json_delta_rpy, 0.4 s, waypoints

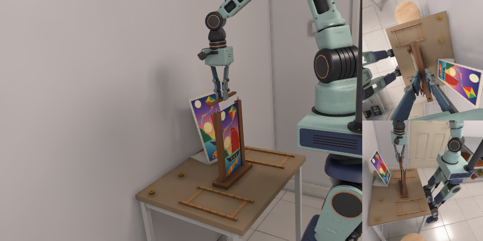R 450 8 354, 0 0 -100, 100 1 0, 17. Base. Camera -257 1105 703, 61 -72 -32, -78 -61 -12

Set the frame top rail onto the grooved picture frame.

{"arm": {"position": {"x": -21.3, "y": -0.4, "z": -3.3}, "grip": 0.00}}
